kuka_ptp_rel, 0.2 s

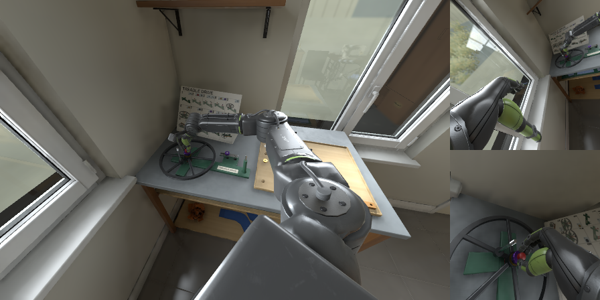R joints 76 54 -86 77 62 -49 35, 615 -359 101, -1 -2 -100, 100 -4 -1, 14, tips 15 32 124, 24 60 125, 6 62 125, -10 40 64, -21 39 58. L joints 115 84 -30 130 -54 102 -142, 207 271 499, 24 -11 -97, -87 43 -26, 96, tips 15 12 123, 21 -106 124, 4 -106 125, -13 -107 122, -28 -104 102. Torso joints 401. Base. Head -48 42. Camera 77 -62 617, 50 -55 -67, -74 -67 0

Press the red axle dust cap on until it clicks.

R: PTP_REL {A1 0.06, A2 -0.03, A3 0.03, A4 -0.03, A5 0.05, A6 -0.08, A7 -0.05}
R: GRIP(12.0)
R: SET_thumb({thumb_x 0.1, thumb_y -2.6, thumb_z 0.4})
